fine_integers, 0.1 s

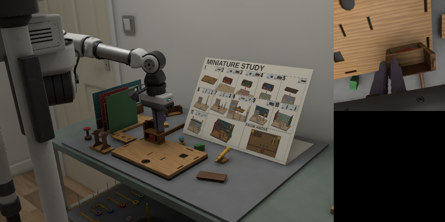R 593 -1 91, 1 0 -100, -1 100 0, 7. Base. Camera -173 -848 543, 65 68 -33, 71 -70 -7
59258,-133,9053,-132,31342,-71,682,0,0,0

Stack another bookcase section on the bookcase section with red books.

59232,-134,8970,-128,31338,-68,1982,-4,-5,0
